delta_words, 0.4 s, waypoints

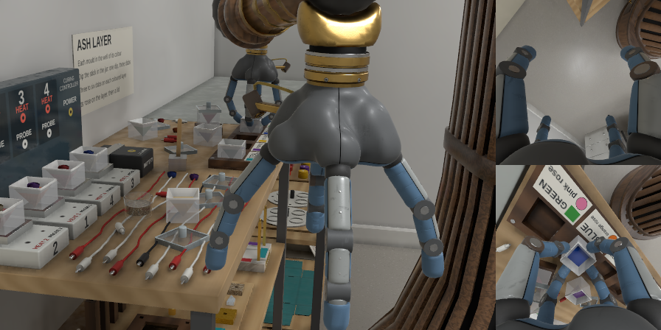R 22 343 1681, -3 100 -3, -17 -3 -99, 51, tips 0 -36 177, 35 -1 178, 0 35 177, -35 -1 178. L 85 259 569, 0 100 0, 3 0 100, 195, tips 0 110 179, 110 0 179, 0 -110 179, -110 0 179. Camera 399, 1 27 96, 100 -3 0

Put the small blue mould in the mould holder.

R left 1 down 2 near 2 tipaway 1 tipright 2 open 2t500499500i501500500m500502500r498500500 L right 1 up 1 tipaway 0
